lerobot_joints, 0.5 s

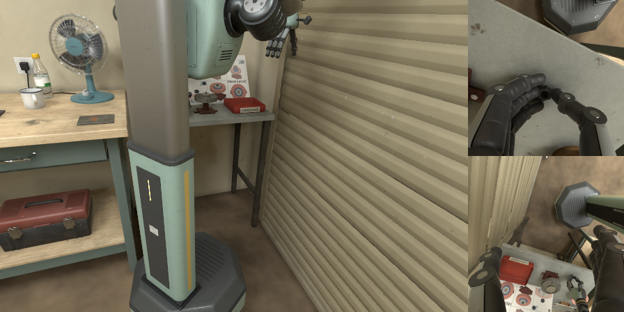R joints -29 142 56 132 -65 40 8, 384 -175 1216, -1 0 -100, -99 16 1, 126, tips 0 -75 145, 23 74 147, 0 74 147, -23 74 147. L joints 86 71 -124 130 -61 -24 128, 306 325 869, -1 0 -100, -96 27 1, 15, tips 0 16 145, 23 -9 144, 0 -17 147, -23 -9 144. Torso joints 824. Base. Camera -644 -625 1326, 75 47 -46, 56 -83 6
{"right_j1.pos": -29.5, "right_j2.pos": 142.5, "right_j3.pos": 56.2, "right_j4.pos": 131.6, "right_j5.pos": -64.6, "right_j6.pos": 39.5, "right_j7.pos": 8.2, "right_grip.pos": 100, "right_thumb_x.pos": 0.0, "right_thumb_y.pos": -75.3, "right_thumb_z.pos": 145.1, "right_index_x.pos": 23.0, "right_index_y.pos": 73.6, "right_index_z.pos": 146.7, "right_middle_x.pos": 0.0, "right_middle_y.pos": 73.6, "right_middle_z.pos": 146.7, "right_ring_x.pos": -23.0, "right_ring_y.pos": 73.7, "right_ring_z.pos": 146.7, "left_j1.pos": 86.3, "left_j2.pos": 70.7, "left_j3.pos": -123.7, "left_j4.pos": 130.0, "left_j5.pos": -60.9, "left_j6.pos": -23.5, "left_j7.pos": 127.9, "left_grip.pos": 12, "left_thumb_x.pos": 0.0, "left_thumb_y.pos": 15.6, "left_thumb_z.pos": 144.6, "left_index_x.pos": 23.0, "left_index_y.pos": -9.2, "left_index_z.pos": 144.5, "left_middle_x.pos": 0.0, "left_middle_y.pos": -16.9, "left_middle_z.pos": 147.4, "left_ring_x.pos": -23.0, "left_ring_y.pos": -9.0, "left_ring_z.pos": 144.5, "t1.pos": 824.0, "forward.pos": 0.0, "left.pos": 0.0, "turn_left.pos": 0.0}

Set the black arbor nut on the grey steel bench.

{"right_j1.pos": -29.5, "right_j2.pos": 142.5, "right_j3.pos": 56.2, "right_j4.pos": 131.6, "right_j5.pos": -64.6, "right_j6.pos": 39.5, "right_j7.pos": 8.2, "right_grip.pos": 100, "right_thumb_x.pos": 0.0, "right_thumb_y.pos": -75.3, "right_thumb_z.pos": 145.1, "right_index_x.pos": 23.0, "right_index_y.pos": 73.6, "right_index_z.pos": 146.8, "right_middle_x.pos": 0.0, "right_middle_y.pos": 73.6, "right_middle_z.pos": 146.8, "right_ring_x.pos": -23.0, "right_ring_y.pos": 73.6, "right_ring_z.pos": 146.8, "left_j1.pos": 86.3, "left_j2.pos": 70.7, "left_j3.pos": -123.6, "left_j4.pos": 130.0, "left_j5.pos": -60.9, "left_j6.pos": -23.5, "left_j7.pos": 127.9, "left_grip.pos": 17, "left_thumb_x.pos": 0.0, "left_thumb_y.pos": 19.9, "left_thumb_z.pos": 144.3, "left_index_x.pos": 23.0, "left_index_y.pos": -13.7, "left_index_z.pos": 144.5, "left_middle_x.pos": 0.0, "left_middle_y.pos": -21.3, "left_middle_z.pos": 147.1, "left_ring_x.pos": -23.0, "left_ring_y.pos": -13.5, "left_ring_z.pos": 144.5, "t1.pos": 823.9, "forward.pos": 0.2, "left.pos": 0.0, "turn_left.pos": 0.0}
